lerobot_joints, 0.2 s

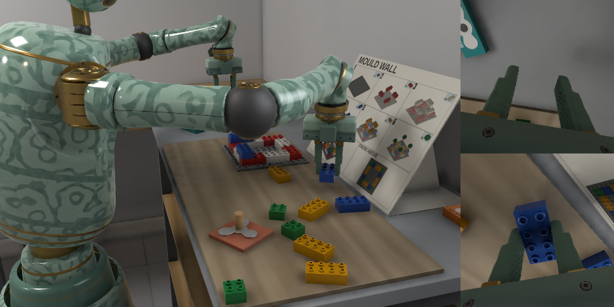R joints 104 45 -87 82 125 -112 20, 607 -298 57, 0 0 -100, 80 -60 0, 30. L joints 106 48 -80 91 134 -124 -12, 575 283 112, 0 -1 -100, 99 -14 1, 41. Torso joints 187. Base. Camera 63 -1149 459, 32 88 -34, 93 -35 -3
{"right_j1.pos": 103.9, "right_j2.pos": 45.4, "right_j3.pos": -86.6, "right_j4.pos": 81.6, "right_j5.pos": 125.1, "right_j6.pos": -112.3, "right_j7.pos": 19.7, "right_grip.pos": 28, "left_j1.pos": 105.9, "left_j2.pos": 48.5, "left_j3.pos": -79.9, "left_j4.pos": 91.2, "left_j5.pos": 133.6, "left_j6.pos": -123.9, "left_j7.pos": -11.9, "left_grip.pos": 38, "t1.pos": 187.3, "forward.pos": 0.0, "left.pos": 0.0, "turn_left.pos": 0.0}

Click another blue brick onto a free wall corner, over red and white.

{"right_j1.pos": 106.8, "right_j2.pos": 40.4, "right_j3.pos": -87.1, "right_j4.pos": 81.1, "right_j5.pos": 128.4, "right_j6.pos": -114.9, "right_j7.pos": 22.7, "right_grip.pos": 1, "left_j1.pos": 105.9, "left_j2.pos": 48.5, "left_j3.pos": -79.9, "left_j4.pos": 91.2, "left_j5.pos": 133.6, "left_j6.pos": -123.9, "left_j7.pos": -11.9, "left_grip.pos": 38, "t1.pos": 187.3, "forward.pos": -0.2, "left.pos": 0.0, "turn_left.pos": 0.0}
